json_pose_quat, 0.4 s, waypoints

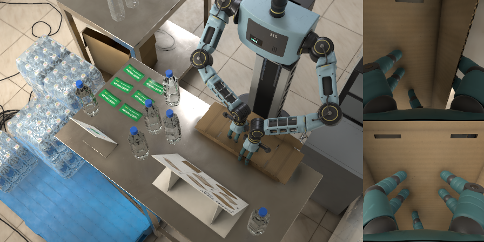R 405 68 17, 0 0 -100, -100 1 0, 56, tips 19 -36 131, 19 36 131, -19 36 131, -19 -36 131. L 470 172 25, 17 0 -99, 99 -2 17, 77, tips 18 50 131, 19 -44 131, -19 -44 131, -19 49 131. Base. Camera 1236 439 1840, -35 -31 -88, -59 81 -5
{"right": {"position": [0.405, 0.068, 0.017], "rotation": [0.000, -0.704, 0.710, -0.001], "gripper": 0.056, "thumb": [0.019, -0.036, 0.131], "index": [0.019, 0.036, 0.131], "middle": [-0.019, 0.036, 0.131], "ring": [-0.019, -0.036, 0.131]}, "left": {"position": [0.470, 0.172, 0.025], "rotation": [0.057, 0.712, 0.698, 0.061], "gripper": 0.077, "thumb": [0.018, 0.050, 0.131], "index": [0.019, -0.044, 0.131], "middle": [-0.019, -0.044, 0.131], "ring": [-0.019, 0.049, 0.131]}, "base": [0.000, 0.000, 0.000]}

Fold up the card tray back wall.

{"right": {"position": [0.404, 0.067, 0.008], "rotation": [0.000, -0.703, 0.711, -0.001], "gripper": 0.060, "thumb": [0.019, -0.038, 0.131], "index": [0.019, 0.039, 0.131], "middle": [-0.019, 0.039, 0.132], "ring": [-0.019, -0.035, 0.131]}, "left": {"position": [0.468, 0.173, 0.028], "rotation": [0.049, 0.712, 0.699, 0.051], "gripper": 0.051, "thumb": [0.018, 0.035, 0.131], "index": [0.019, -0.022, 0.129], "middle": [-0.019, -0.024, 0.129], "ring": [-0.019, 0.027, 0.131]}}
